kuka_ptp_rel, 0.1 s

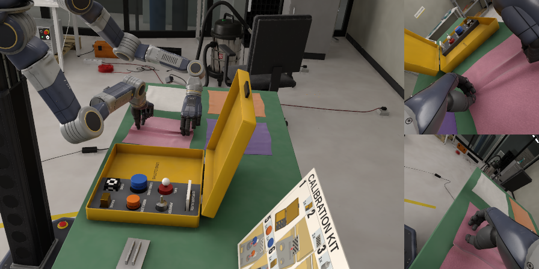R joints -10 32 -69 74 40 -52 -18, 294 201 15, 1 -2 -100, 3 100 -2, 20, tips 15 39 125, 23 77 125, 6 71 125, -10 40 66, -21 39 60. L joints 46 45 -74 59 80 -75 -89, 485 194 14, 1 2 -100, 3 100 2, 0, tips 17 -52 121, 23 -68 124, 6 -62 125, -10 -40 64, -21 -39 58. Torso joints 664. Base. Camera 630 -1131 771, -5 86 -50, 99 9 6

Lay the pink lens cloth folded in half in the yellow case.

R: GRIP(14.6)
R: SET_thumb({thumb_x -0.1, thumb_y 2.0, thumb_z 0.1})
L: SET_ring({ring_x 0.0, ring_y 0.0, ring_z -1.8})
L: SET_little({little_x 0.8, little_y -0.6, little_z -1.3})
